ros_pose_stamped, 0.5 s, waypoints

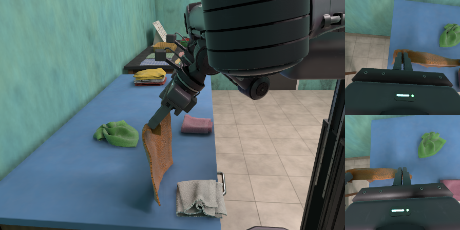R 445 -14 1025, 65 0 -76, 0 -100 0, 2. L 446 157 1015, 65 0 -76, -1 -100 0, 5. Base. Camera 324 715 1285, 12 -91 -41, -99 -12 -4
right_pose: {position: {x: 0.4451, y: -0.0142, z: 1.0246}, orientation: {x: 0.938, y: 0.000, z: 0.346, w: 0.002}}
right_gripper: {position: 0.0023}
left_pose: {position: {x: 0.4459, y: 0.1574, z: 1.0146}, orientation: {x: 0.939, y: -0.003, z: 0.344, w: 0.000}}
left_gripper: {position: 0.0049}
base: {forward: 0.0000, left: 0.0000, turn_left: 0.000}

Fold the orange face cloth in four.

right_pose: {position: {x: 0.4596, y: -0.0235, z: 0.9976}, orientation: {x: 0.947, y: -0.001, z: 0.322, w: 0.001}}
right_gripper: {position: 0.0000}
left_pose: {position: {x: 0.4599, y: 0.1479, z: 0.9780}, orientation: {x: 0.947, y: -0.001, z: 0.322, w: 0.002}}
left_gripper: {position: 0.0064}
base: {forward: 0.0000, left: -0.0001, turn_left: 0.000}
